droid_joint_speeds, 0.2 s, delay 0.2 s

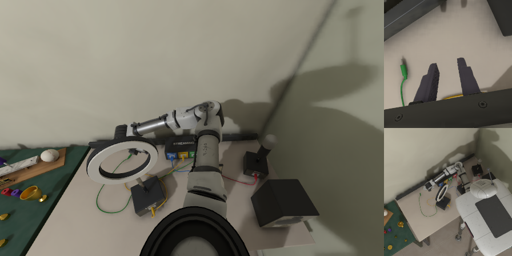R joints 12 98 -107 108 75 -75 110, 668 298 90, 29 -2 -96, -17 -98 -3, 30. Torso joints 677. Base. Camera 252 3 692, 72 3 -70, 4 -100 0

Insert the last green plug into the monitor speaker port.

[-0.56, -0.14, -0.10, -0.50, -0.22, 0.01, 0.30, 0.73, -0.011, 0.000, 0.000, 0.00]
